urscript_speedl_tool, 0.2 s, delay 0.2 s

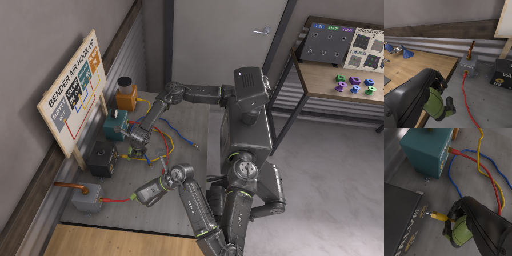R -214 997 614, -36 84 -41, 18 49 85, 0, tips 18 38 105, 19 56 107, 6 45 63, -10 43 56, -22 42 51. L -114 860 389, -28 90 33, 76 0 65, 12, tips 17 -27 107, 17 -66 108, 6 -44 74, -10 -40 66, -22 -39 60. Base. Camera 1911, 7 76 64, 100 -9 0

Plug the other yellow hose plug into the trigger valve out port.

speedl(in_tool([0.009, -0.002, 0.002, 0.00, 0.00, 0.00]), a=5) # right
rq_move(255) # right
set_thumb([0.000, 0.000, 0.000]) # right
set_index([0.000, 0.000, 0.000]) # right
set_middle([0.000, 0.000, 0.000]) # right
set_ring([0.000, 0.000, 0.000]) # right
set_little([0.000, 0.000, 0.000]) # right
speedl(in_tool([0.000, 0.000, 0.000, 0.00, 0.00, 0.00]), a=5) # left
rq_move(221) # left
set_thumb([0.000, 0.000, 0.000]) # left
set_index([0.000, 0.000, 0.000]) # left
set_middle([0.000, 0.000, 0.000]) # left
set_ring([0.000, 0.000, 0.000]) # left
set_little([0.000, 0.000, 0.000]) # left
set_base([0.000, 0.000, 0.00])
